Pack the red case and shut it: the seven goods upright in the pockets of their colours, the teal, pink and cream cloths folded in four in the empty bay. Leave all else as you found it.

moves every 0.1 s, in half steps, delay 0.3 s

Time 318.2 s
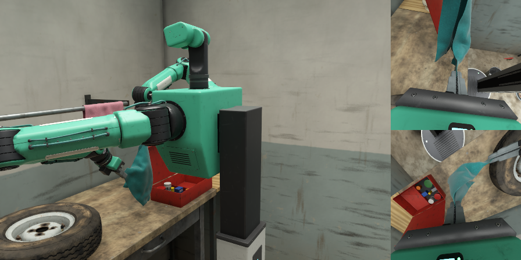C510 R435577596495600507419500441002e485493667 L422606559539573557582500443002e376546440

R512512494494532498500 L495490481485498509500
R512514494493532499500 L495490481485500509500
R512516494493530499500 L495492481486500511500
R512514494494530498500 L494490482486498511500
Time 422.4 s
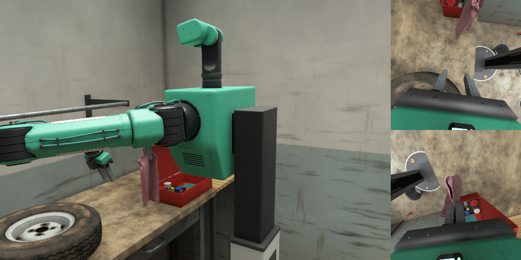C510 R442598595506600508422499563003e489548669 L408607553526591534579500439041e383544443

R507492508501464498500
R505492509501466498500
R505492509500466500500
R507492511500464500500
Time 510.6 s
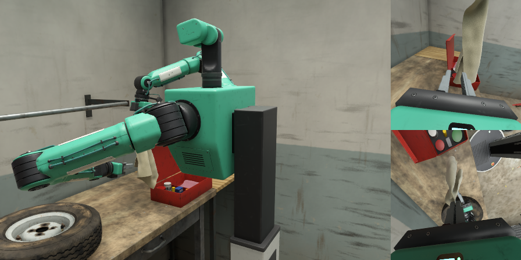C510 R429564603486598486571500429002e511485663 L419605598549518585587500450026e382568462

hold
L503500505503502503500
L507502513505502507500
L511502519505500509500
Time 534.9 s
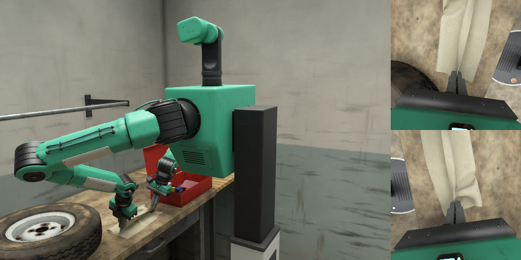C510 R443659596466594497415471544002e500564671 L419659549483594530585529456002e380563467

hold
L503500497
hold
L503498500
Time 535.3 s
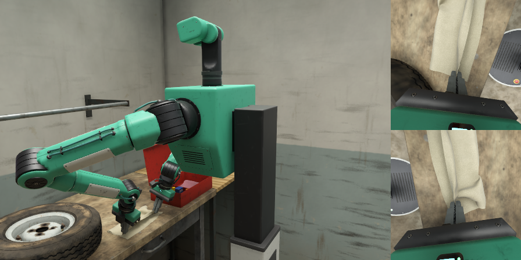C510 R446662593463593498416468544002e501569669 L422662546481593532584532456002e381567465

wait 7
R507500501 L504500498
R510500500 L510500498
R510500498 L510498498
R508498499500500500510 L508498496502500501510
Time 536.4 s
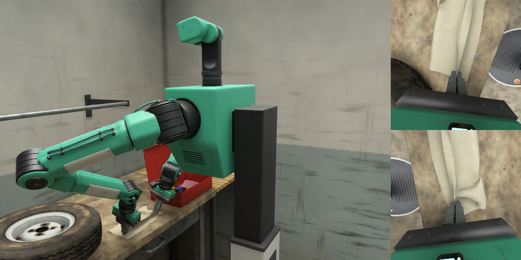C510 R446662593463593498416468544002e501569669 L422662546481593532584532456002e381567465

R507498498 L507498498
R505496497500500500512 L507498498500500500518
R507496495 L505496497
R508496496500500500512 L508496493500500500512
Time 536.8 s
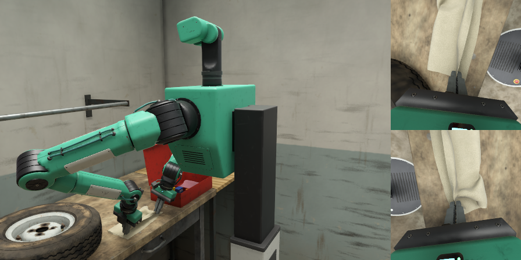C510 R448663593463593498416468544012e502570670 L423662546481593532584533456006e382568464

R509496495 L511496493
R511496493500500500512 L512496494500500500512
R512496492 L512496494
R513496493 L511496493
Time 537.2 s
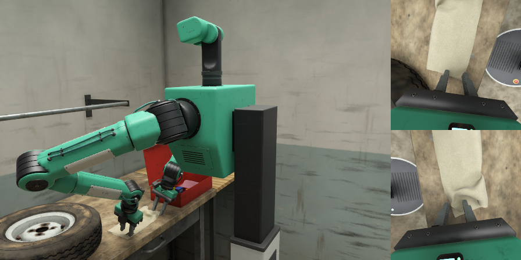C510 R449662592463593498416468544036e502570670 L425662545481593532584532456036e382569464

R512490494 L511490493
R509482495 L511480493
R507466495e493478505 L508466496e493480502
R505454497e492470507 L507456498e490472502
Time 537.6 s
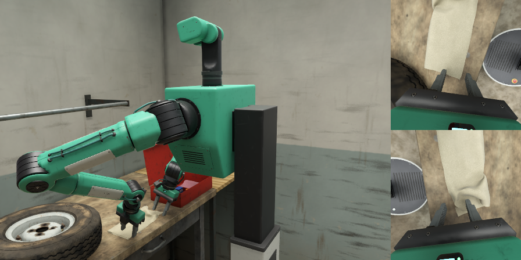C510 R451661591463593498416468544048e503571670 L427661544481593532584532456048e382569463

R504450498e497470507 L504450498
R503452500e500470510 L501452498
R501470498 L503470500
R501490498 L503490500
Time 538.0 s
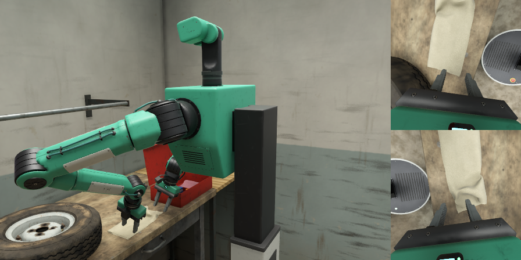C510 R452655590463593498416468544048e502567671 L428655543481593532584532456048e381566463

hold
hold
R507494501496506502500
R516486503490512502495
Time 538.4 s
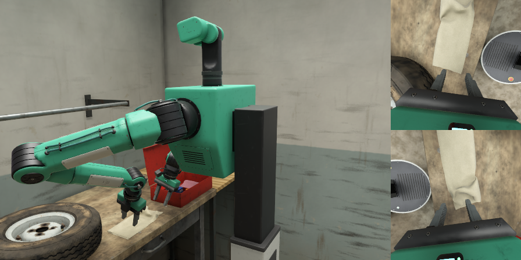C510 R453649590463593498416468544048e502563672 L428648543481593532584532456048e380562462

R522480505482518503500
R523476506478524505497
R527474509478526505500
R526474506478526505496 L500498503
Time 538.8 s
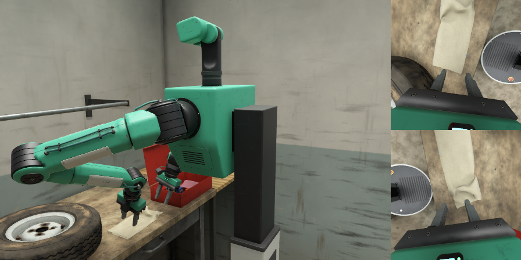C510 R454647590462592495419470551043e506563673 L428649543481593532584532456048e380562462

R526474506476526504500e569496517 L498496522494500495500
R525474507475524506500e571492514 L496494546489500488497
R524474509477526507500 L495490573483498483500
R525476507476526504494 L494488590479498478500
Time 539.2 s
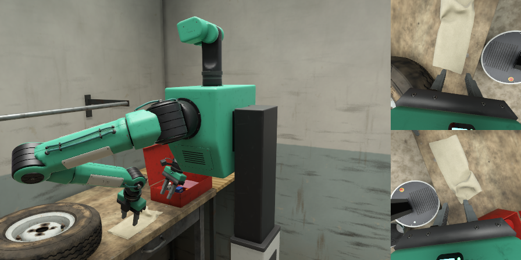C510 R460641592457590487432478570037e521565678 L428649543481593531584532456048e380562462

R527474509476524504500 L495486596478498477500
R525474507478524505500 L499488594479498478500
R519480502483520505500 L503494585484496485500e510488593
R513486500487514503500 L507500575491496492500
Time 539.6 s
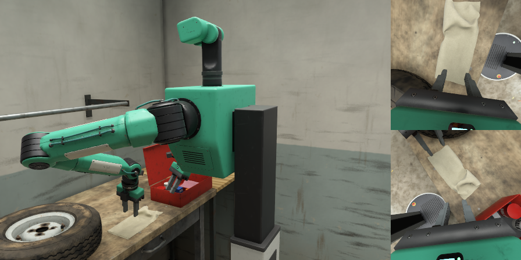C510 R465636594451585480448490585031e537564681 L426647560494598518588513454045e378557479

R506492499 L509506569493498499500
L510510567495498503500
L510510567495496503500
L510510567496496502500
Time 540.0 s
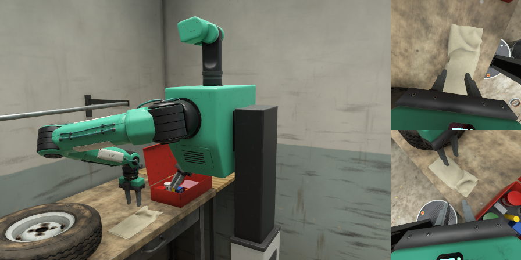C510 R468632595446581477459499591031e549563681 L426646577503600508589500455045e380555500

L511510566496496502500
L509510562496498505500
L508508550497498503500
L506504533499498502500
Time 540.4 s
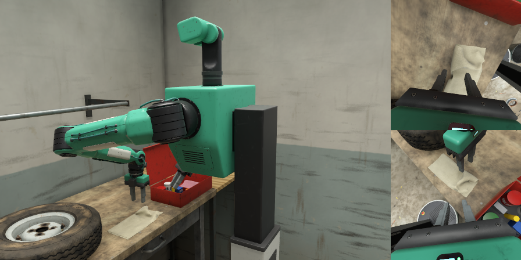C510 R468632596446581476460500591031e550563681 L429649595502600502590499457045e385558516

R501498496 L503500515
hold
hold
hold
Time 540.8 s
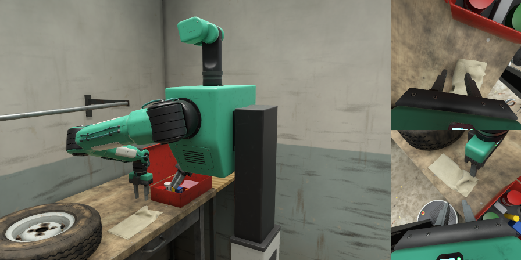C510 R468632596446581476460500591031e550563681 L430651605500600500591500459045e391560527

hold
hold
hold
L499498494
R499498494
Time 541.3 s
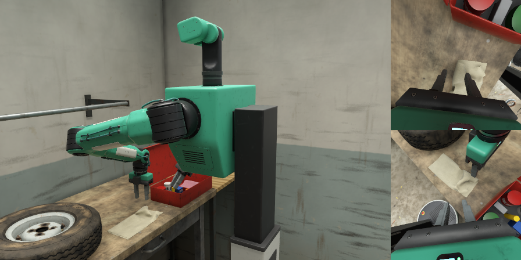C510 R468632596446581476460500591031e550563681 L430651605500600500591500459045e392561528

hold
hold
hold
L500510497
L501522496
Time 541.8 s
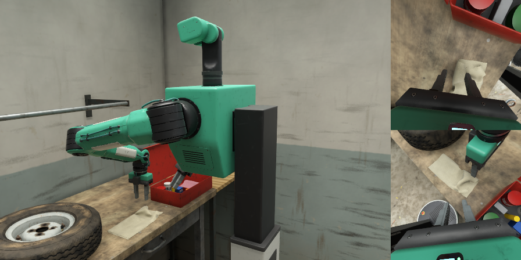C510 R468632595446581477459500591031e550563681 L430651605500600500591500459045e391560527

L502532494
L502538494
L502538494
L501530496500498500500
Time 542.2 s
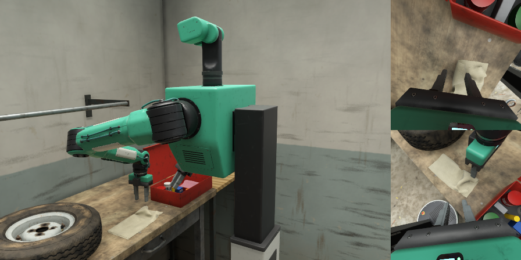C510 R468632595446581476460500591031e550563681 L430653605500600500591500459045e392562527

L500524497
L500520497500500500500
L500516497
L503514497
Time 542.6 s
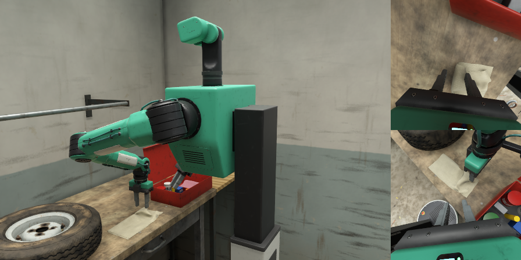C510 R468632595446581476460500591031e550563681 L430661604500600500591500459045e394567528

L503512497
L501508498
L500504497
hold
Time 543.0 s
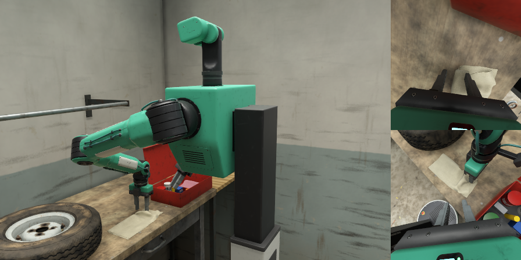C510 R468632595446581476460500591031e550563681 L430665604500600500591500459045e395569528

hold
L503504497502500501493
L505504494
L505504494499500502494
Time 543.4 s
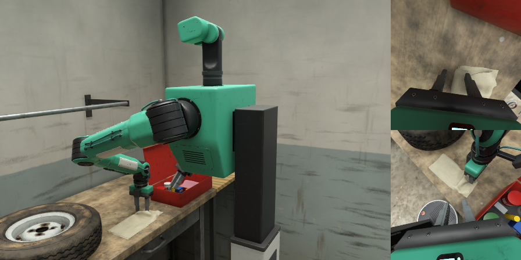C510 R468632595446581477460500591031e550563681 L430667604500600500591499459045e395570528

L508504493
L508504493502500501495
L508504493
L506504492500500500494
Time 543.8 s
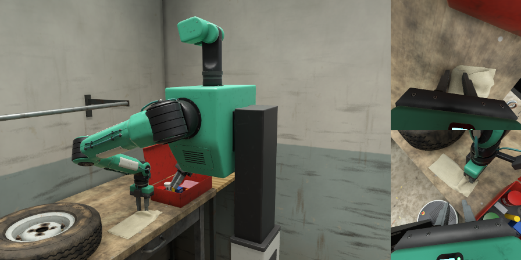C510 R468632595446581477460500591031e550563681 L431667604500600499591499459032e395570528

L506504492
L506504492502500501493
L508504493
L508504493499500502496
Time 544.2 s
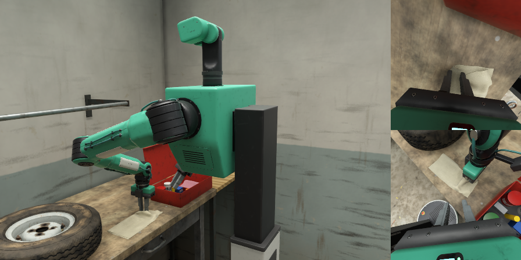C510 R468632595446581477460500591031e550563681 L432666603500600500591499459021e395570528

L509504492
L506504492500500500497
L506504492
hold
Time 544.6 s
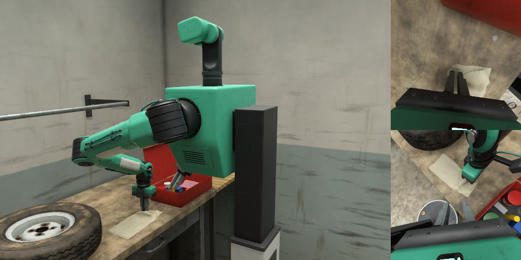C510 R468632595446581477460500591031e550563681 L434666602500600499591500459009e395570528

hold
hold
L502496494
L501488496500500500509
L496474499e495482503
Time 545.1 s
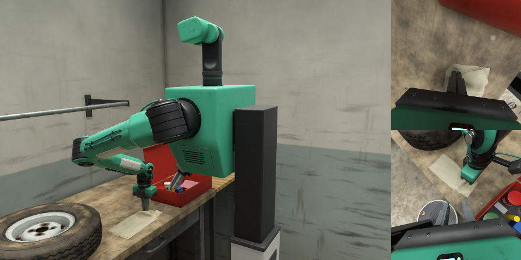C510 R468632595446581477460500591031e550563681 L435666602500600500591500459001e395570528

L492464501500500497531e490476500
L486468502498500493500
L482474503496500489511
L482484503496500489500
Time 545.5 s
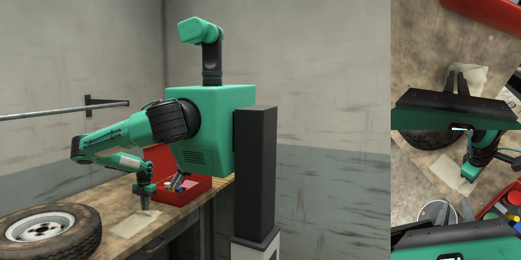C510 R468632595446581476459500591031e550563681 L434663602500600500591500459020e395568528

L486494502
L493498499500500497500
hold
hold
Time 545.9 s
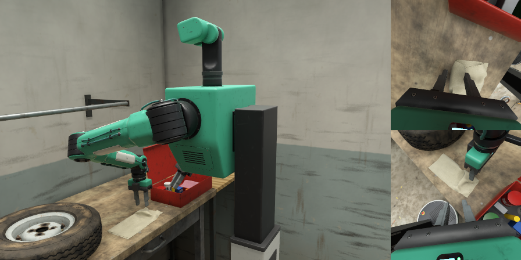C510 R468632595446581476460500591031e550563681 L431659603507600497591493459042e393566527

hold
hold
L500506497498500499500
L498514496
L498520496498498499500
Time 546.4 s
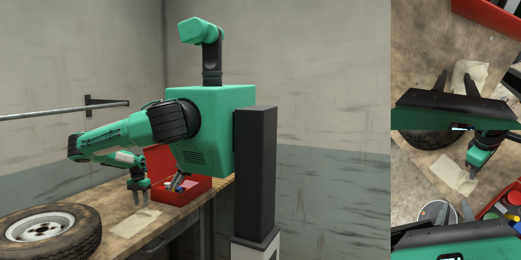C510 R468632595446581476460500591031e550563681 L430658603508600497591492459042e393566526

L497522497498498499500
L497518497
L498514496
L501514496
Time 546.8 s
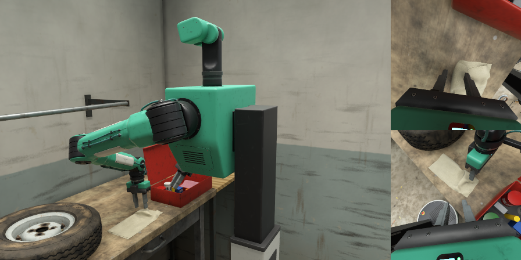C510 R468632595446581476460500591031e550563681 L429662603509600496591490460042e393568526

L501512498
L501510498
L500506497
hold
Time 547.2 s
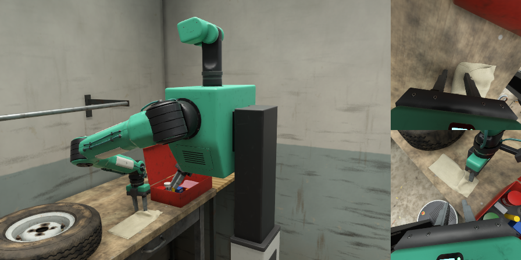C510 R468632595446581477460500591031e550563681 L429666603509599495591490460042e394570527

hold
hold
hold
hold
L503504497498500499495
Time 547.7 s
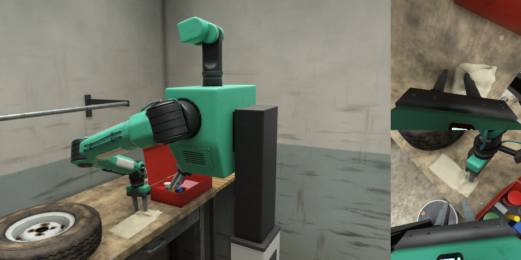C510 R468632595446581477460500591031e550563681 L429666603509600496591490460042e395571527

L504506495
L507506495500500500493
L508506493500500500493
L512506492
L512504492500502497493
L513506490498502496500
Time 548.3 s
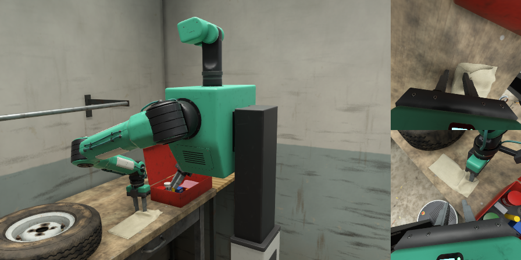C510 R468632595446581476459500591031e550563681 L429667603509600496591490460035e395571527

L512506492497500497493
L513506490
L512506492
L511506493500502497500
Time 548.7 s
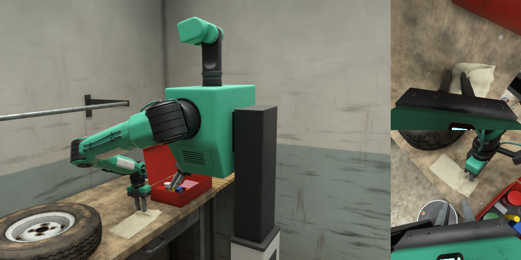C510 R468632595446581476459500591031e550563681 L430667603508600496591491460024e395571527

hold
hold
hold
L511506493497500497493
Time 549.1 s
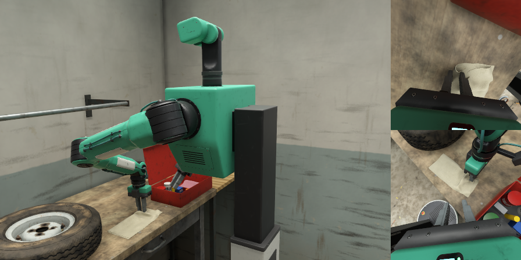C510 R468632595446581476459500591031e550563681 L430667603508600496591491460018e395571527

L512506492
L511506493500500497495
L508506493
L506506492500502500497
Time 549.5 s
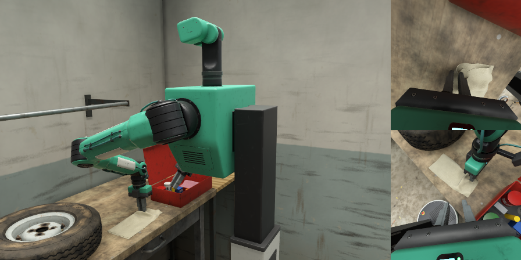C510 R468632595446581476460500591031e550563681 L431667602509600495591490460012e395571527

hold
L504504495500500500497
hold
L502506494
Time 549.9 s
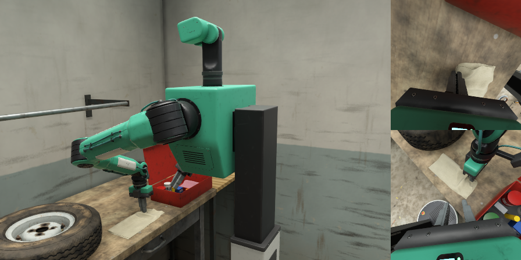C510 R468632595446581477460500591031e550563681 L432667602509599496591490460003e395571527

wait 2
L502496494500502500500
L502488491504504501500
L501476493507504503500
L499468492510504503500
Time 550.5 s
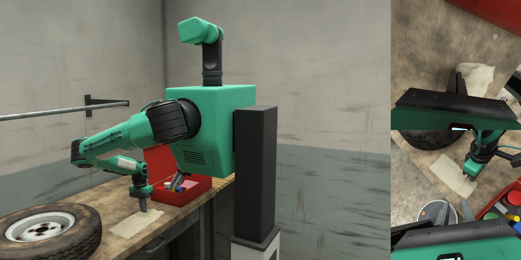C510 R468632595446581476459500591031e550563681 L433667602509599496591490459002e395571527

L502472491513506500500
L502480491513508497500
L502482491512510494500
L500484490512508494500
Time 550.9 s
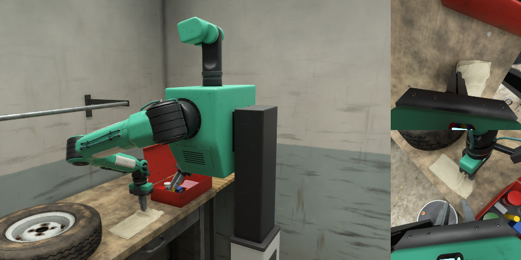C510 R468632595446581476459500591031e550563681 L433662600508600502590494456002e392568524

L502486491512508494500
L502486491515508494500
L503484490515510494500
L502484488512508494500
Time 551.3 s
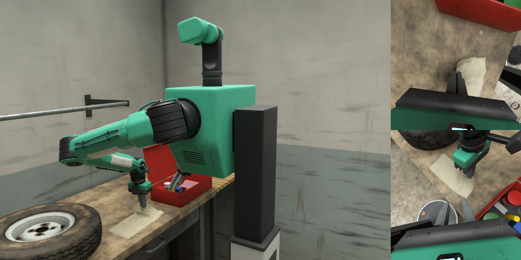C510 R468632595446581476459500591031e550563681 L433658599512599510586495450002e389567518

L500484490512508494500
L503486490514508496500
L503486490514508496500
L503486490513510493500
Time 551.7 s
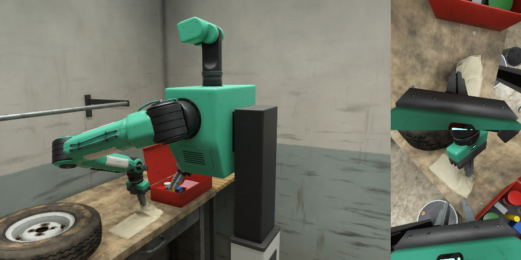C510 R468632595446581476459500591031e550563681 L433655597517597519583497444002e386567510

L503486490512510492500
L503486487511508493500e493496474
L506486487512508492500e493496474
L506486487510510490500
